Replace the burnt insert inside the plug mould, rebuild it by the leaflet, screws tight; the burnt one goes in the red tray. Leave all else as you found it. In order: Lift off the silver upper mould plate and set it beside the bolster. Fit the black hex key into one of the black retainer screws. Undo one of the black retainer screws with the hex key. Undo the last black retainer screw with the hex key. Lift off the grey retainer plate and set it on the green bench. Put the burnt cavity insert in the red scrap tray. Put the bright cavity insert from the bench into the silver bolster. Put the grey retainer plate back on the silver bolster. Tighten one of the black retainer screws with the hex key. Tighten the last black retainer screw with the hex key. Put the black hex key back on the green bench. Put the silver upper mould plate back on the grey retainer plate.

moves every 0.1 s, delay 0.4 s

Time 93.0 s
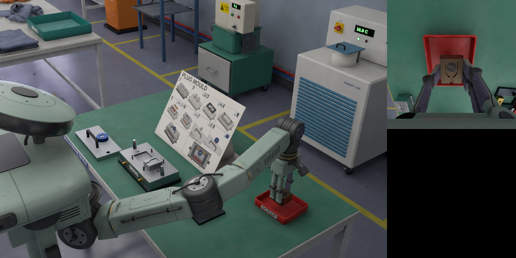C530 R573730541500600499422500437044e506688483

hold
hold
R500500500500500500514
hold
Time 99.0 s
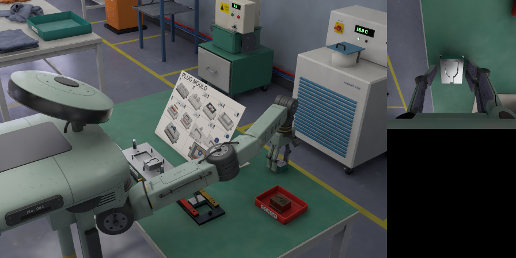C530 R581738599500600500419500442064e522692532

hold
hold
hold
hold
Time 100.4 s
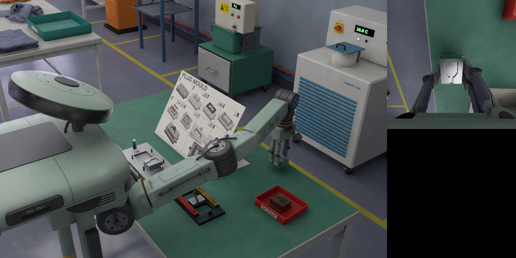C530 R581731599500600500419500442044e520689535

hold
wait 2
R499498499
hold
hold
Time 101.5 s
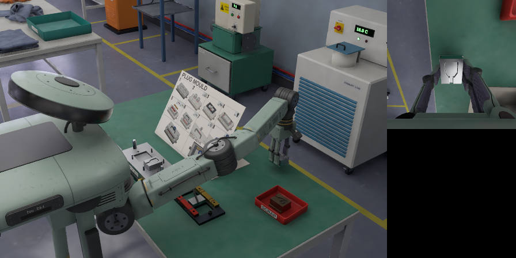C530 R581730599500600500419500442044e520689535

B454494500
B450494500
B454494500
B466496500
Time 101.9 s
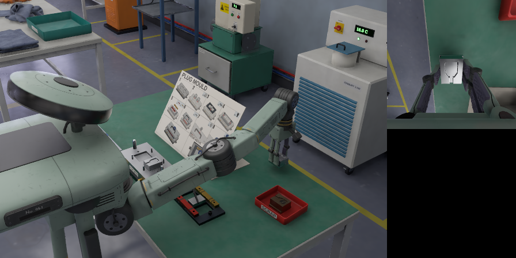C530 R578731596500600500419500442044e515689531

B483498500
hold
hold
hold
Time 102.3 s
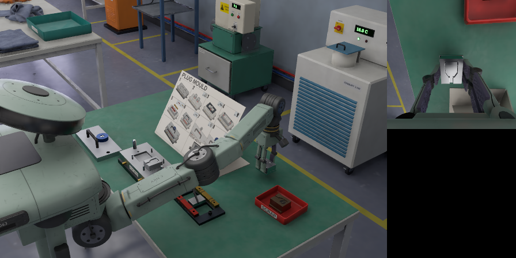C530 R563730583500600500419500442044e501689519

hold
hold
hold
hold
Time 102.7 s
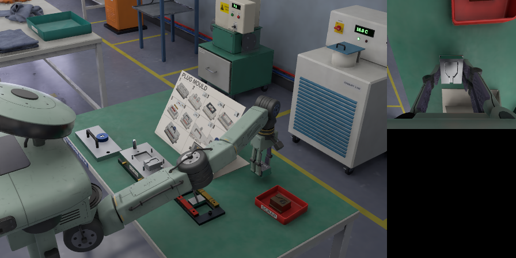C530 R562731582500600500419500442044e500689518

R500485500
R499474499
R492465495500498500500
R486468489500495499500
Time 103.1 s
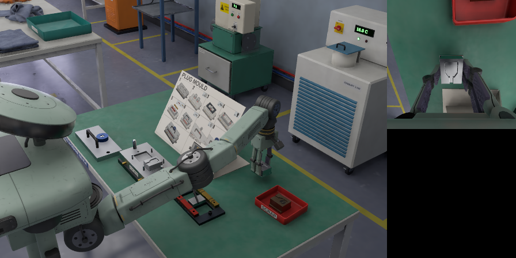C530 R562730582500600500419500442044e500689518

R479479481500493500500
R472489476500491501500
R467495473500489501500
R462496469500487501500
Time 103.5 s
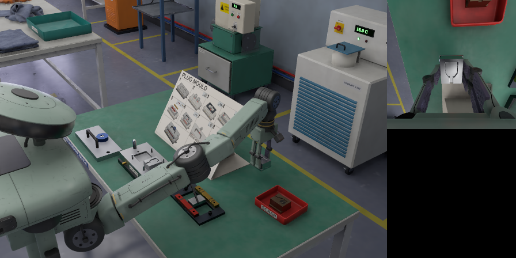C530 R559720580501600500421500439044e499683517

R457496466500486501500
R455496464500486501500
R454495463500486501500
R456496464499486502500
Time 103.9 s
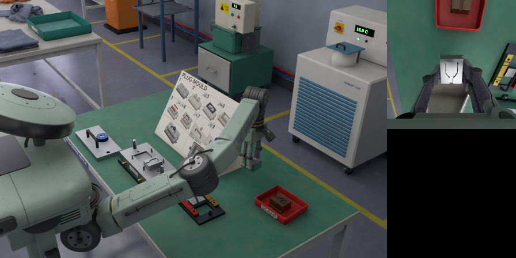C530 R547717570501600500431501428044e503679493

R455496463499485502500
R455496465500485501500e491503458
R453496466500484501500
R451495471500483501500
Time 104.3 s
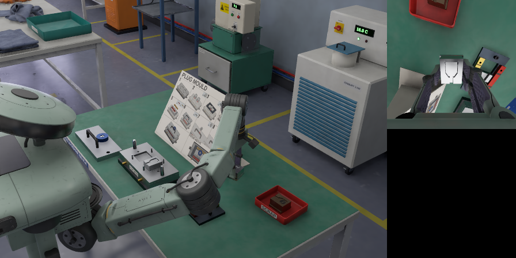C530 R529716555501600500446501416044e502676470

R449495479499482501500
R449495491499481501500
R450496504499480502500
R453495518500481501500
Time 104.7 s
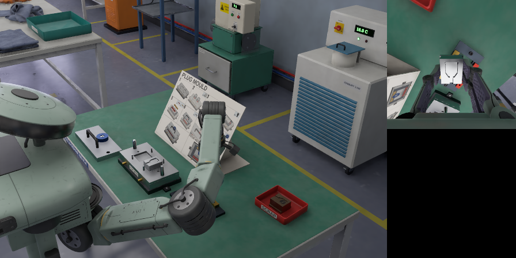C530 R510715541501600501466501406044e497677454

R455495531500481501500e510494534
R460495540500482501500e511493545
R466496545500483501500e509492551
R469496548501485501500e506492554
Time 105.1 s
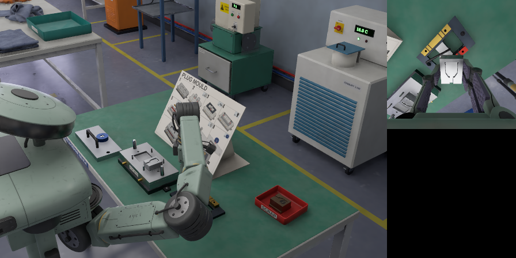C530 R490714541501600500492500400044e497676454

R470496548501486500500
R469496549501485500500
R470496548501485500500e500506561
R471495548501486500500e499513562
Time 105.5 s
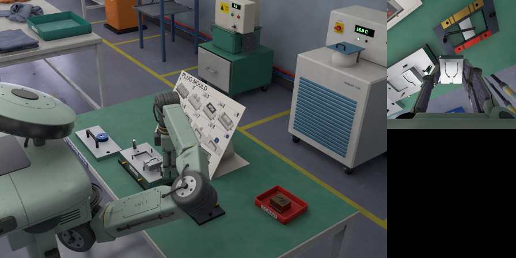C530 R476713559500600499516499401044e500672474

R471496549501486500500
R471496547500486500500
R472497545501486500500
R477502537501488500500
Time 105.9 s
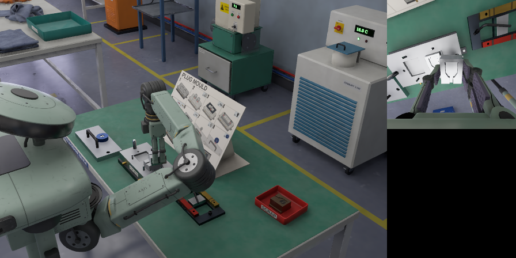C530 R463712578500600500536500407044e500673499

R483508528501491500500
R492513514
R497515505
R500511501
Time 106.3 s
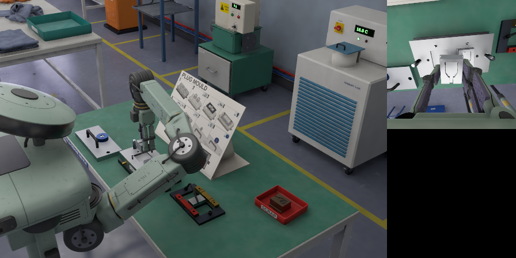C530 R452712596500600499553499415044e493673519

R500504500
hold
hold
hold
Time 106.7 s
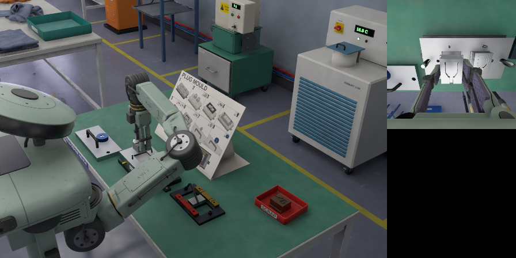C530 R450718600500600500556500417044e493676523

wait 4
R501498500
hold
hold
hold
R500504500500499499500
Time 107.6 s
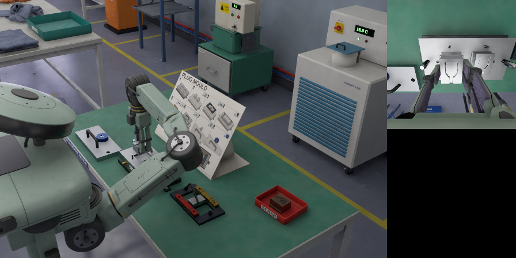C530 R450718600500600500556500417044e493676523

R500510500499499497500
R500514500499499496500
R500512500499499496500
R500509499
R500505500
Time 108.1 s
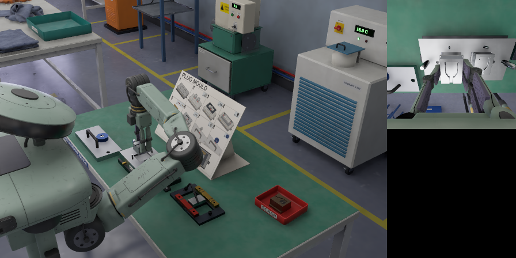C530 R450720600501600500556499417044e493677523

R499501500
R497499500
R496499500
R496499501
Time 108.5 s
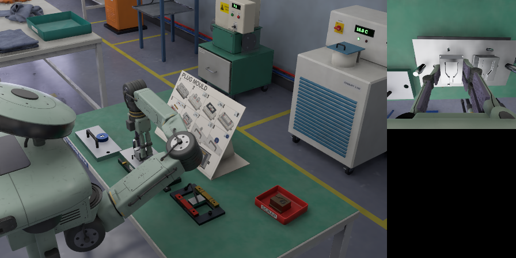C530 R450725600505600498557496418044e493677524

R498500500500500502500e502506501
R498500500501500503500
R499501500501500504500
R499500500501500504500
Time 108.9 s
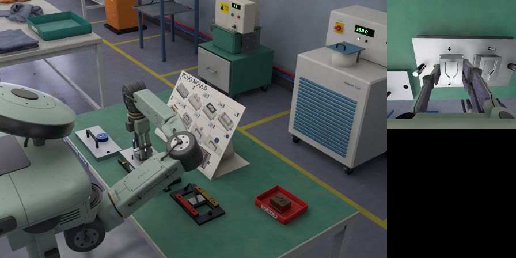C530 R449725600506600499557496418044e492677525

R500501500501500504500
R501501500
R501502500
R501501500
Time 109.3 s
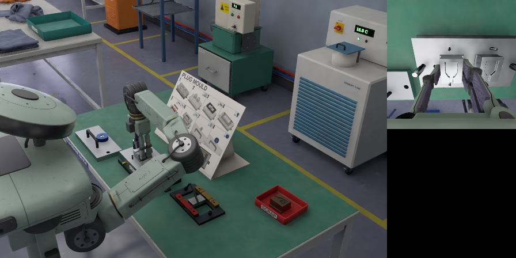C530 R449726600502600499556498418044e494680524

R501501500
hold
hold
R501502500500500500514
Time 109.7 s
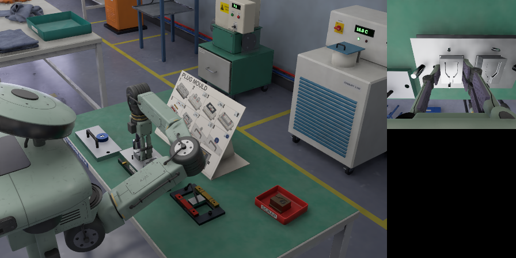C530 R450727600500600500557500418044e495681523

hold
hold
hold
hold
hold
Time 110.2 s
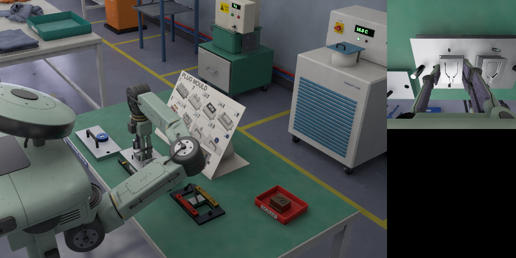C530 R450728600500600500556500417048e495681523

R500494500
R500482500
R501472499
R502467497
R507472492500495500540
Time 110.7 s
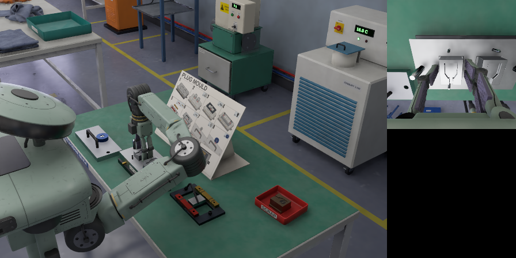C530 R450728600500600500557500417058e495681523

R512483486500488500540
R518492481500483500540
R521497478500481500540
R521500477499481500540
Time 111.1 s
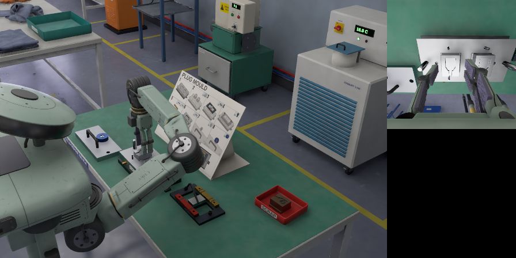C530 R451716600500600500557500418058e493676522

R522500476499481500540
R522500476500481500535
R523500475500480500500e510504472
R522500475499480500500e508501471
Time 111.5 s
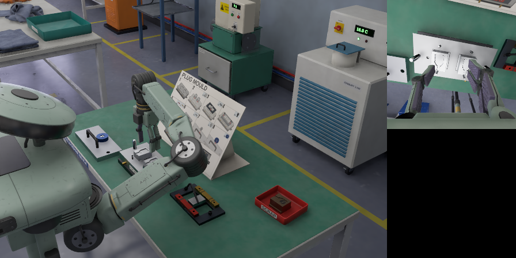C530 R458713592499600501575501434081e498678513

R522500476499481500500e506500471
R522500477500481500500e504497469
R522500476500481500500e503498469
R522500475500481500500e502499470
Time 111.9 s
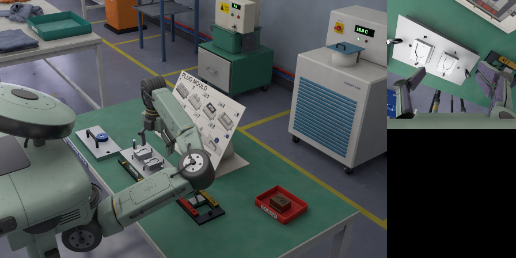C530 R467713582499600500590501457115e503681502

R522501476499481500500e501499470
R523500476499481499500e501501471
R521499476500481499500e498497471
R522500476500481500500e498499471
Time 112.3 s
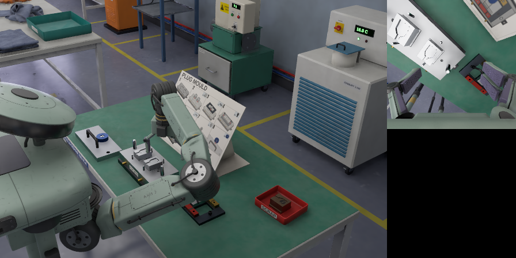C530 R476713572499600500599501483120e505681489

R522500475499481500500e498501472
R522500476499481500500e496500473
R523500476500480500500e496502473
R522500476500481500500e496503475
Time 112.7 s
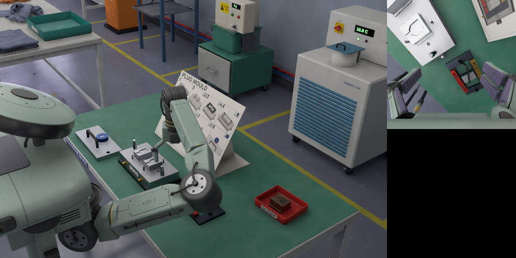C530 R485713562500600500599500511120e504680477

R521502477500481500500e495502476
R518507480500483499500e495502479
R513516486500488499500e496503482
R508525492499494500500e496500486
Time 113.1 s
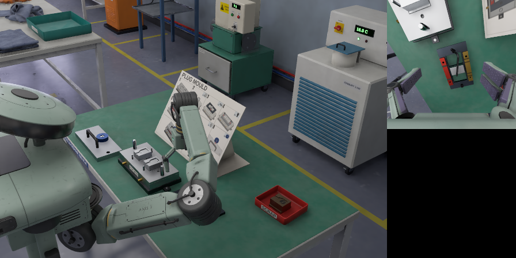C530 R495713552499600500593500537120e503682466

R504532496e497501489
R501531498
R499529500
R500521500
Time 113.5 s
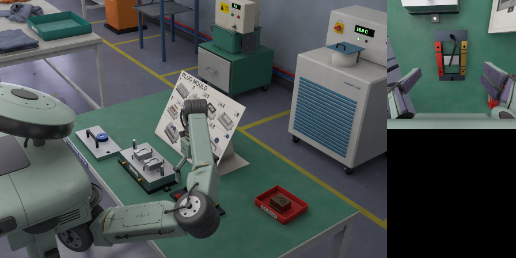C530 R501717545500600500583500556120e501683458

R500512500
R500505500
hold
hold
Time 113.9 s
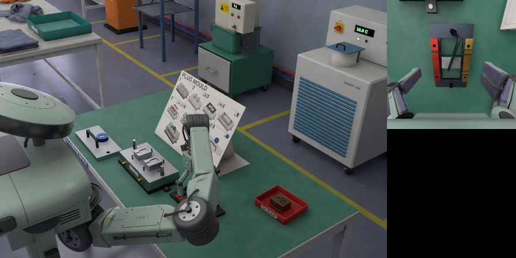C530 R502730545500600499583501556120e502686456

hold
hold
hold
R500510500
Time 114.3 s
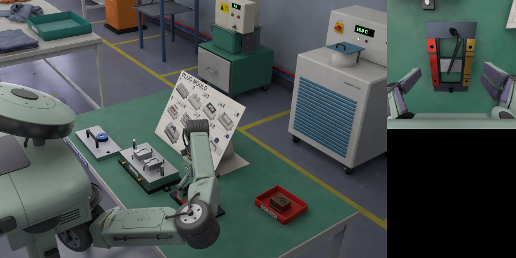C530 R502732545500600500583501556120e502686456

R500521499
R499527499501501500500
R499525499
R499515500
R500506500
hold
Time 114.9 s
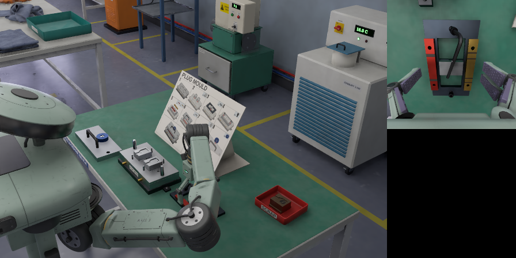C530 R502739544500600500583500556120e503690455

R500500500500500499471
hold
R500500500500500500500
hold
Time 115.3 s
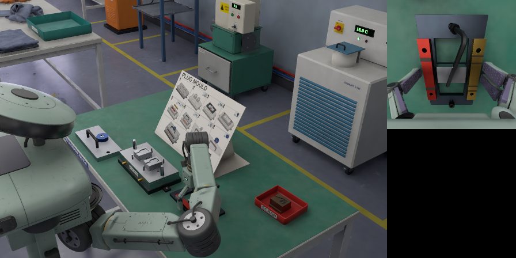C530 R502743544500600500583500556120e503692454

hold
hold
hold
hold
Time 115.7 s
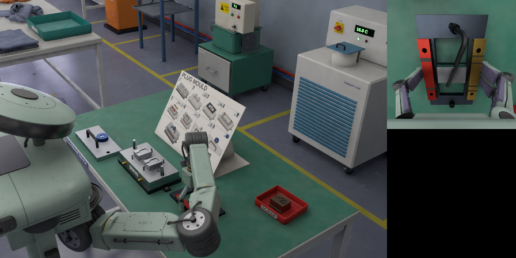C530 R502743544500600500583499556106e503691454

R500489500
R500478500
R500467500
R500458500
R500459500
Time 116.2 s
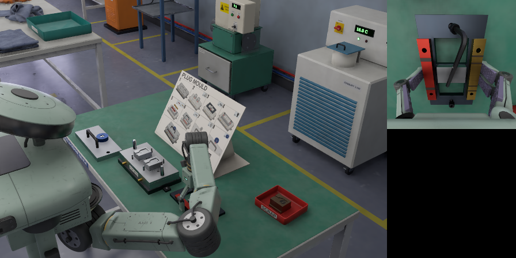C530 R502742544500600500583500556106e503691454

R500462501
R499465500
R500464500
R499465500
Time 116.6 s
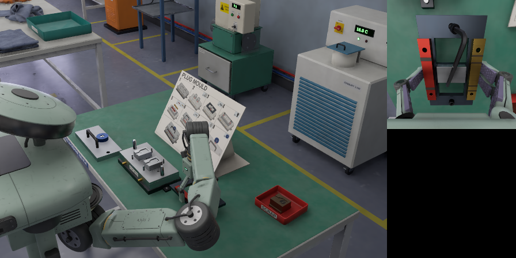C530 R502729544500600500583500555106e501685455

R497466503
R489472511
R480480520
R473489529
